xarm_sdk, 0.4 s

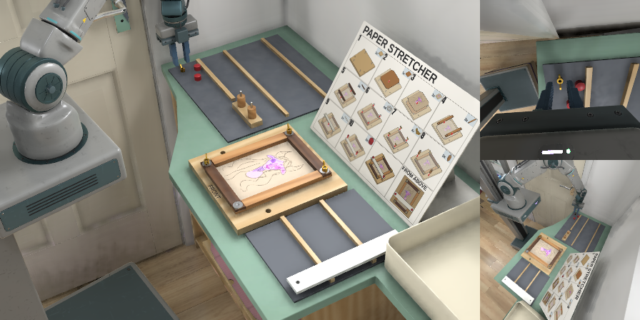R 549 271 46, 0 -1 -100, 99 -14 0, 24. Base. Camera -226 -1227 1065, 41 65 -64, 81 -58 -7
arm.set_servo_cartesian([549.2, 271.2, 46.2, -179.9, 0.3, 82.0])
arm.set_gripper_position(186)
base.move(0.0, 0.0, 0.0)

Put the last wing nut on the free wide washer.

arm.set_servo_cartesian([549.0, 270.9, 38.8, -180.0, 0.2, 81.7])
